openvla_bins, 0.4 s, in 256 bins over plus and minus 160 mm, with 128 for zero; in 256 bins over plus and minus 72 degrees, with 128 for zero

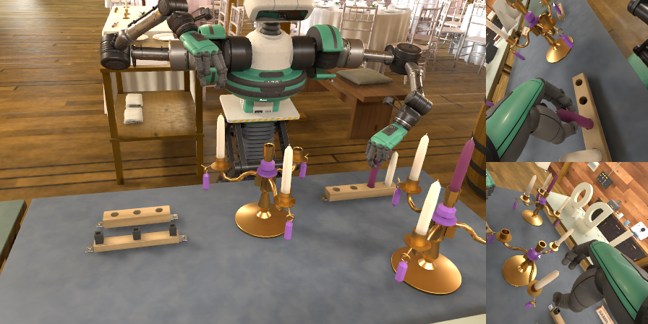R -85 -213 1048, 8 92 38, 71 22 -67, 50, tips 15 14 125, 24 79 126, 6 79 125, -10 40 66, -21 39 59. L 425 3 1253, -3 87 49, 90 -19 39, 13, tips 15 -29 124, 24 -57 125, 7 -57 125, -10 -40 65, -21 -39 58. Base. Camera 716, 4 -87 -49

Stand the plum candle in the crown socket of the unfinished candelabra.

128 128 128 128 128 128 133 128 128 128 128 128 128 128 128 128 128 128 128 128 128 128 129 110 118 128 128 128 0 128 127 128 128 129 128 128 129 127 128 128 126 129 127 127 128 128 128
